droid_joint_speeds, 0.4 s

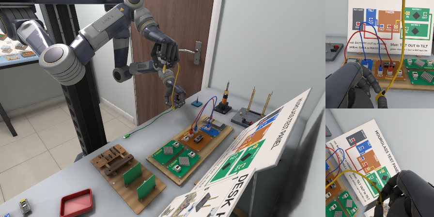R joints -6 75 -60 85 18 -104 40, 542 58 299, 24 -27 -93, 94 29 16, 0, tips 18 35 106, 19 54 109, 7 45 63, -10 43 56, -22 42 51. L joints -12 0 22 106 29 -59 16, 505 160 83, 25 -59 -77, -95 -31 -7, 2, tips 20 -34 107, 18 -57 108, 6 -45 62, -10 -43 55, -22 -42 51. Torso joints 604. Base. Camera 913 -362 491, -57 63 -53, 74 68 1

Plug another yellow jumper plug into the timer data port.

[-0.06, 0.13, -0.04, -0.06, -0.03, -0.11, -0.10, 1.00, 0.000, 0.000, 0.000, 0.000, 0.000, 0.000, 0.000, 0.000, 0.000, 0.000, 0.000, 0.000, 0.000, 0.000, 0.000, -0.11, -0.05, -0.13, -0.25, 0.06, 0.40, 0.34, 1.00, -0.003, 0.007, 0.005, -0.001, -0.004, 0.005, 0.000, 0.000, 0.000, 0.000, 0.000, 0.000, 0.000, 0.000, 0.000, 0.000, 0.000, 0.000, 0.000]
